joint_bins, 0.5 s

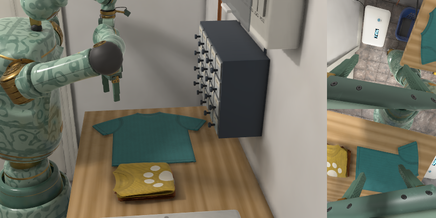R joints 127 26 -95 127 140 -99 104, 363 -64 973, 2 -1 -100, -43 90 -1, 82. L joints 33 121 -13 129 147 -94 55, 343 404 1004, 0 0 -100, 0 -100 0, 110. Torso joints 220. Base. Camera 456 -1480 1631, 6 89 -46, 100 -7 -1

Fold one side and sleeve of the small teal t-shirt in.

88 164 129 152 92 111 60 163 128 128 128 128 128 128 128 255 128 128 128 128
